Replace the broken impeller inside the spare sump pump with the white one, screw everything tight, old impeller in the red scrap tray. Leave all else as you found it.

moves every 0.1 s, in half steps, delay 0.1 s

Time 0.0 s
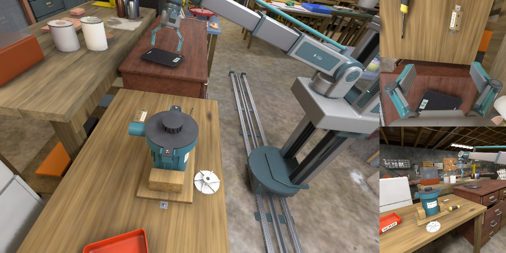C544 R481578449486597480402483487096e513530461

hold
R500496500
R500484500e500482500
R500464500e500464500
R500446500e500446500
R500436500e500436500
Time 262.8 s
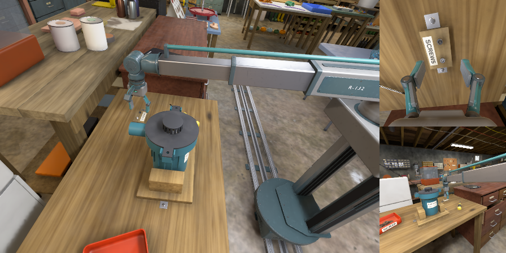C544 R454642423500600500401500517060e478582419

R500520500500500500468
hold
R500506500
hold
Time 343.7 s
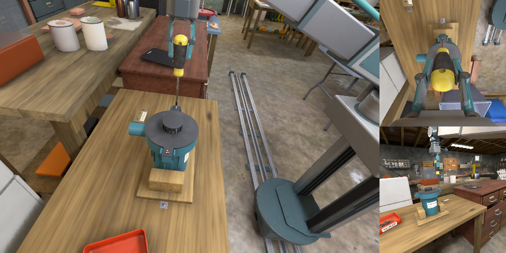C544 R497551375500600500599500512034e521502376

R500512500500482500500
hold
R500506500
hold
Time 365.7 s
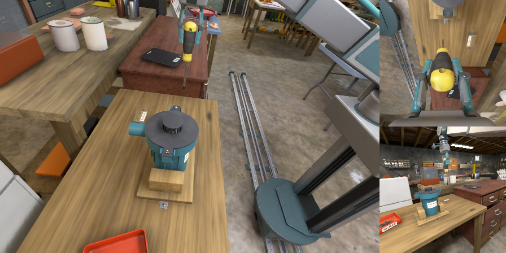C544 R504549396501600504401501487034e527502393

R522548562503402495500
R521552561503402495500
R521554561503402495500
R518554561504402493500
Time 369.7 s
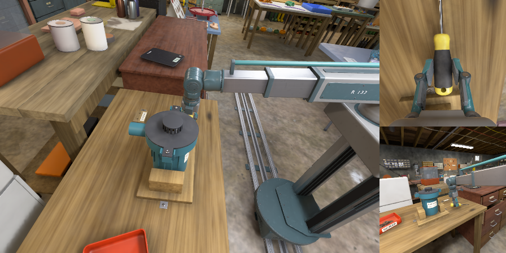C544 R513643408502599516598500482035e536584396

hold
R498512499
hold
hold
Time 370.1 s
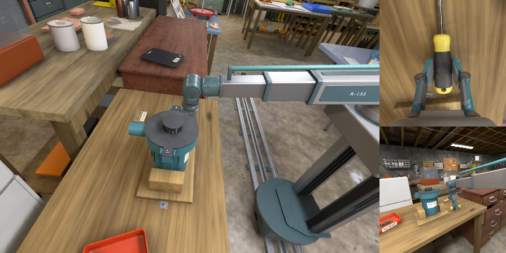C544 R512647407503599515598500482034e535586396

R500502500500500500513
hold
hold
hold
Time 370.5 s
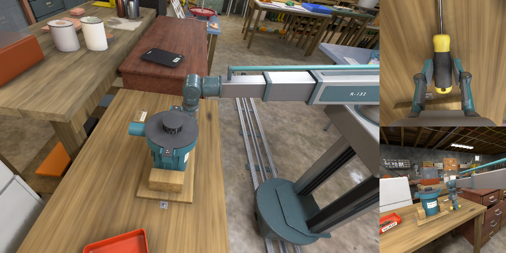C544 R512647407503599515598500482047e535587396

hold
hold
hold
R501482498
R499460497
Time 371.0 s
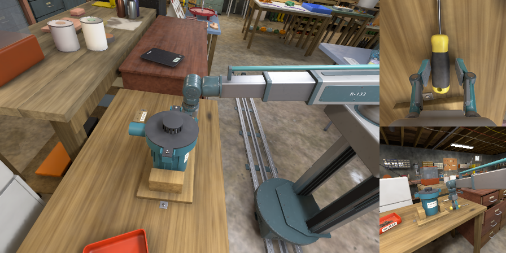C544 R512647407503599515598500482047e535586396

R500426496
R500398496
R499370497
R499356497
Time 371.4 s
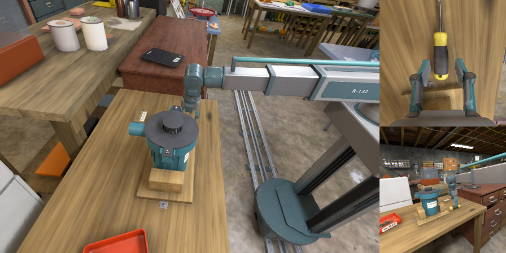C544 R512631406503599515598500482047e535573395

R499358497
R500370500
R500398500
R500426500
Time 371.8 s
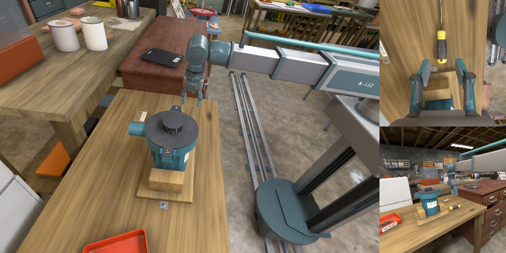C544 R512610406503599515598500482047e536557395

R500460500
hold
hold
hold
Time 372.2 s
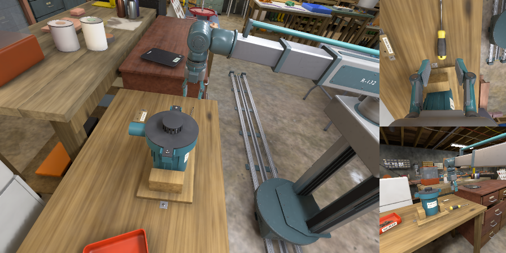C544 R512603406503599515598500482047e535549395

hold
hold
hold
hold
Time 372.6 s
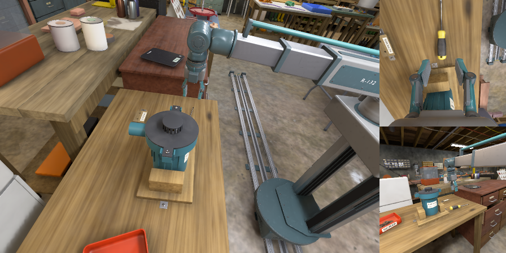C544 R512603406503599515598500482047e535549395

hold
hold
hold
hold
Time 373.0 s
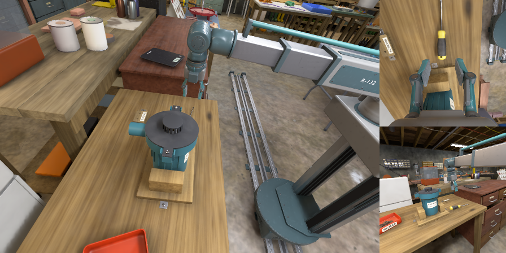C544 R512603406503599515598500482047e535549395

done
